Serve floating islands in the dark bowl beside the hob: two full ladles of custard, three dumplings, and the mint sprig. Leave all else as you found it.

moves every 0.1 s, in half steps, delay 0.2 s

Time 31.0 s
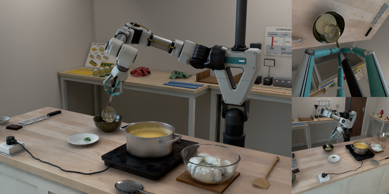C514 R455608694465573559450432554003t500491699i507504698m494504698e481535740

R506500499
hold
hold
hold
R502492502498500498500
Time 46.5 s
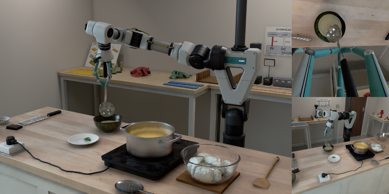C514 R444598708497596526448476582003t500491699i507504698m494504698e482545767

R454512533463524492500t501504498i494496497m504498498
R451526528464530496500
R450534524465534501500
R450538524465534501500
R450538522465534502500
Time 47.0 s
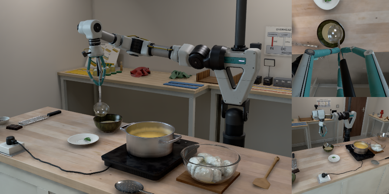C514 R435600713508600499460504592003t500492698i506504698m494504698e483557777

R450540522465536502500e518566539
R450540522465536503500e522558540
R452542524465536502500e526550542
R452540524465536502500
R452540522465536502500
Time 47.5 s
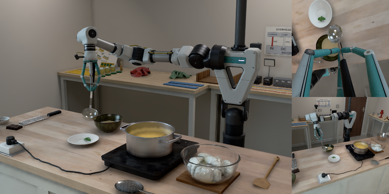C514 R424608716504596474483526595003t500492698i506504698m493504698e486572785

R453540520465536502500
R451542520465536502500
R453544520464536504500
R453544520462536504500
R455550519464536504500e535572520
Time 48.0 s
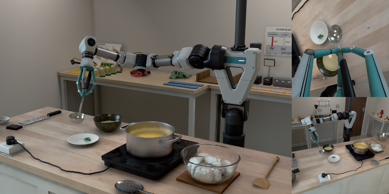C514 R413616718494587452505548587003t500492698i506504698m493504698e492583792

R458554515464536504500t501503500m506497498e537572518
R461564510464536506500e542570522
R466574507465536511500e549580519
R470586506467534511500
R475590503468532514500
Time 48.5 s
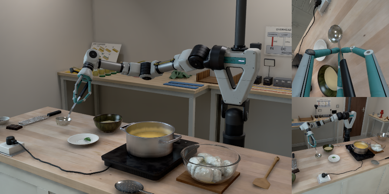C514 R402627720477573436523568569003t500492699i506504698m494504698e499596797

R482588498475526511500
R490580498482520508500e538578484
R497568497
R500560500495506503500
R502556500
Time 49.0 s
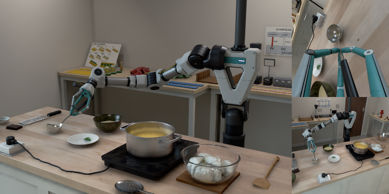C514 R396643720460559430530581551003t500492699i507504698m494504698e510612799

R502552500
R504542501
R502526498
R504512499
Ri492497497m506496497
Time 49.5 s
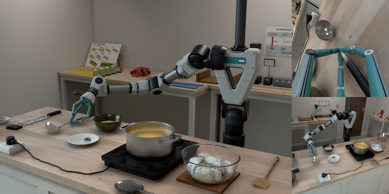C514 R396654720458558430530582549004t500492699i508505698m493505698e513619796

R504500501
hold
hold
R502498500500500500500t500502499i494498498m504498498
Rt500501500i498500500m501499500
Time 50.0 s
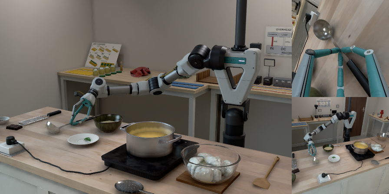C514 R396655720458557430529582549004t500492699i508504698m493504698e513619796

R502496500t500499500i501500500m499500500
R504490501i501501500m499501500
R504474499t500498500i502501500m498501500
R504452499t500497500i502502500m498502500e489486502
R505430497502498500500t500493500i505503500m494503500e482472506
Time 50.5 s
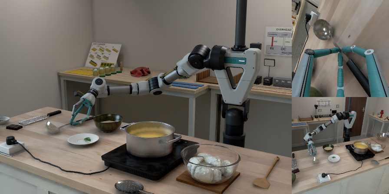C514 R396655720458557430530582549007t500491699i509505699m492505698e513619796

R510416494509494498500t500496500i503502500m497502500e476456509
R519408490517488496500t500492501i507504501m493504501
R528402484526482493500t500489501i510506501m490506501
R535400479532478493500t500484501i514508501m485508501
R538400476535474491500t500483500i516509500m484509500e440398493
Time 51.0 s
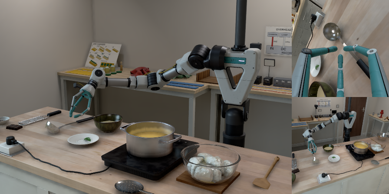C514 R397642719461562431529579554023t500482699i516509699m485509699e510613799

R540400474537474490500t500485500i513508500m486508500e437400480
R540400474537472490500i508505500e435398469
R540400474539474490500e437398462
R540402474539474490500e438398454
R538408476535476489500e446410449
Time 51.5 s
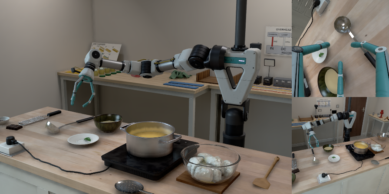C514 R405624716476579443522562576069t500459700i535521700m465520699e500594799

R536418477531478490500
R526440483522484493500
R519460490515490495500
R511478496509494498500
hold
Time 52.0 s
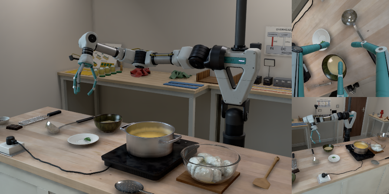C514 R412609712489590458512543589070t500459700i535521700m464521699e490577790

hold
hold
B500501500
B500510500
B501525500
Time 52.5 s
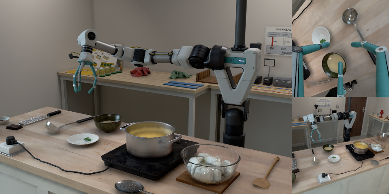C514 R413607712490591461511540591070t500459700i535521700m464521699e488574788

B502541500
B503549500
B503547500
B502535501
B501516501
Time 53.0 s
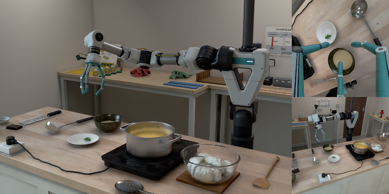C514 R427607703490591461511540591070t500459700i535521700m464521699e501574781

hold
hold
hold
hold
hold
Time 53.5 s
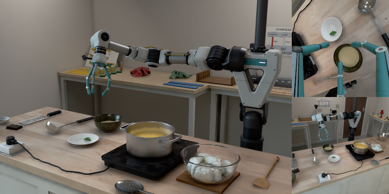C514 R432608700491591461511540591070t500459700i535521700m464521699e508574775

hold
hold
hold
hold
hold
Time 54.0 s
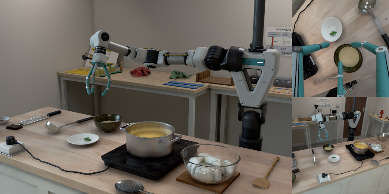C514 R433607699490591461511540591070t500459700i535521700m464521699e508574776

R509496496t500495500i504502500m496502500 B500500500
R519496488500498500500t500491500i508504500m492505500
R542494468502494502500
R563494448503492503500
R584492426505488503500
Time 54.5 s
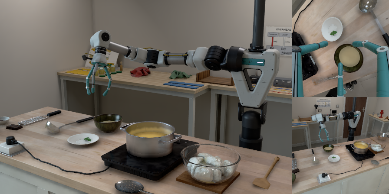C514 R434607698490591461510540591082t500452700i541524700m459524699e508574776

R599492413506488501500
R607492407506486501500
R611492406506486501500
R611492404505484503500
R611492404505484503500
